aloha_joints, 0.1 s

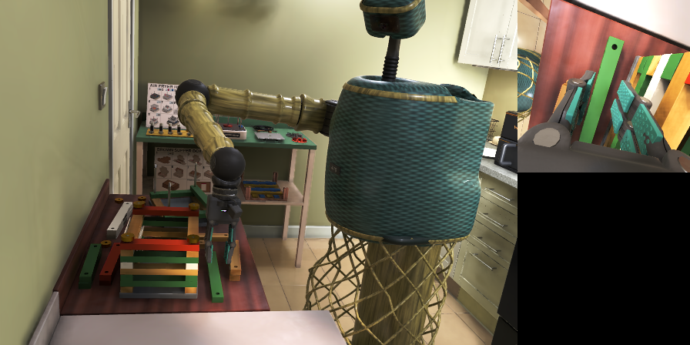R joints 96 17 78 108 87 69 15, 629 167 85, 9 16 -98, 97 -22 6, 36. Torso joints 674. Base. Camera 990 1165 626, -40 -87 -29, -92 39 9
[1.679, 0.296, 1.357, 1.893, 1.511, 1.210, 0.254, 0.32, 0.674, 0.000, 0.000, 0.000]

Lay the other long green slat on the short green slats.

[1.645, 0.284, 1.330, 1.876, 1.466, 1.183, 0.264, 0.32, 0.671, 0.000, 0.000, 0.000]
